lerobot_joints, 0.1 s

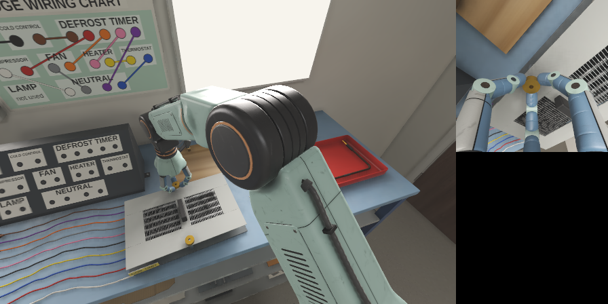R joints -23 32 80 -5 58 -169, 511 225 81, 1 1 -100, -97 -25 -1, 20, tips 0 -18 146, 15 8 146, -16 9 146. Torso joints 210. Base. Camera 54 185 633, 69 -22 -69, -30 -95 0
{"j1.pos": -23.3, "j2.pos": 31.9, "j3.pos": 80.1, "j4.pos": -4.5, "j5.pos": 58.3, "j6.pos": -169.1, "grip.pos": 14, "thumb_x.pos": 0.0, "thumb_y.pos": -18.2, "thumb_z.pos": 146.0, "index_x.pos": 15.5, "index_y.pos": 8.4, "index_z.pos": 146.3, "middle_x.pos": -16.4, "middle_y.pos": 9.2, "middle_z.pos": 145.9, "t1.pos": 210.0, "forward.pos": 0.0, "left.pos": 0.0, "turn_left.pos": 0.0}

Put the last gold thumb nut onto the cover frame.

{"j1.pos": -23.3, "j2.pos": 32.2, "j3.pos": 80.5, "j4.pos": -4.6, "j5.pos": 57.6, "j6.pos": -169.1, "grip.pos": 3, "thumb_x.pos": 0.0, "thumb_y.pos": -11.7, "thumb_z.pos": 143.1, "index_x.pos": 8.7, "index_y.pos": 3.0, "index_z.pos": 143.0, "middle_x.pos": -10.5, "middle_y.pos": 5.1, "middle_z.pos": 142.8, "t1.pos": 210.0, "forward.pos": 0.0, "left.pos": 0.0, "turn_left.pos": 0.0}
